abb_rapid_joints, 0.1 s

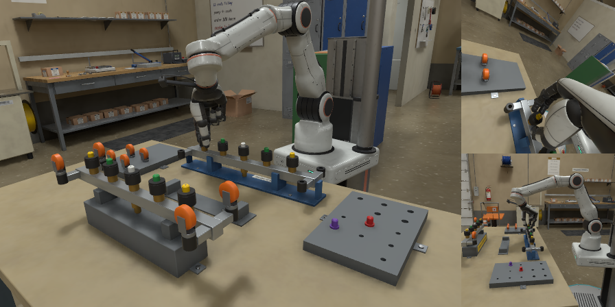R joints -9 21 88 -68 121 94, 561 -34 103, -1 -1 -100, -55 -83 1, 33, tips 14 41 175, 35 91 177, 10 98 179, -14 61 81, -31 58 74. Torso joints 403. Base. Camera 1085 815 402, -56 -76 -33, -79 61 -5
MoveAbsJ [-9.2,21.0,87.9,-68.1,120.8,93.9], vmax, fine, tool0;
g_MoveTo 32.6;
Set_thumb [14.4,41.0,175.4];
Set_index [35.0,91.5,177.3];
Set_middle [9.7,98.3,179.0];
Set_ring [-14.3,60.6,81.0];
Set_little [-31.4,58.3,73.8];
Set_torso [403.5];
Set_base [0.0,0.0,0.0];

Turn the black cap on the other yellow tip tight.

MoveAbsJ [-9.2,21.0,87.9,-68.1,120.7,93.9], vmax, fine, tool0;
g_MoveTo 45.4;
Set_thumb [19.3,33.0,175.9];
Set_index [33.7,99.9,177.3];
Set_middle [8.7,99.2,178.0];
Set_ring [-14.3,59.8,86.1];
Set_little [-30.7,56.2,79.4];
Set_base [-0.1,-0.3,0.0];
